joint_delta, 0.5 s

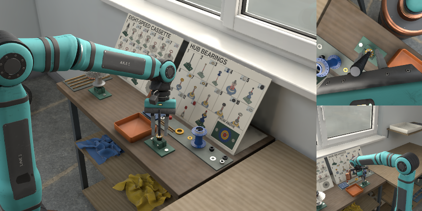R joints -4 0 116 -16 80 -42, 567 -30 63, -24 -29 -93, -78 63 0, 34. Camera -57 -912 873, 48 69 -54, 82 -58 0

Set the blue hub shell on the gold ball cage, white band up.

R519526421517515447512
